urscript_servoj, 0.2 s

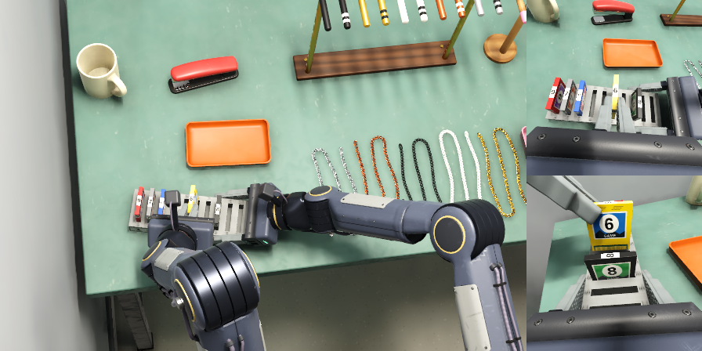R joints -19 80 14 74 71 24 47, 501 270 19, 7 87 -49, 100 -8 0, 77. L joints -14 29 -49 124 115 32 43, 484 325 100, 70 -10 -71, -7 -99 8, 7. Torso joints 499. Camera -76 258 1624, 39 -4 -92, 2 -100 5
servoj([-0.3235, 1.3895, 0.2412, 1.2829, 1.2412, 0.4272, 0.8174]) # right
rq_move(76) # right
servoj([-0.2485, 0.5094, -0.8569, 2.1716, 2.0020, 0.5501, 0.7430]) # left
rq_move(239) # left
set_torso([0.499])

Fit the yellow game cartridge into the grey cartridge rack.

servoj([-0.3182, 1.3935, 0.2465, 1.2821, 1.2442, 0.4263, 0.8065]) # right
rq_move(98) # right
servoj([-0.2423, 0.5283, -0.8528, 2.1732, 2.0231, 0.5662, 0.7291]) # left
rq_move(255) # left
